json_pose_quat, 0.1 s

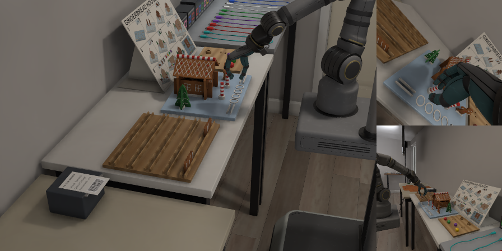R 393 67 962, 1 1 -100, 100 0 1, 19, tips 12 24 104, 18 55 105, 3 55 105. Base. Camera 104 1679 1734, 24 -83 -51, -96 -26 -2
{"arm": {"position": [0.393, 0.067, 0.962], "rotation": [0.001, 0.708, 0.706, 0.009], "gripper": 0.019, "thumb": [0.012, 0.024, 0.104], "index": [0.018, 0.055, 0.105], "middle": [0.003, 0.055, 0.105]}, "base": [0.000, 0.000, 0.000]}

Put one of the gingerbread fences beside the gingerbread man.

{"arm": {"position": [0.399, 0.131, 0.952], "rotation": [-0.002, 0.707, 0.707, 0.011], "gripper": 0.020, "thumb": [0.012, 0.023, 0.104], "index": [0.018, 0.056, 0.105], "middle": [0.003, 0.056, 0.105]}}
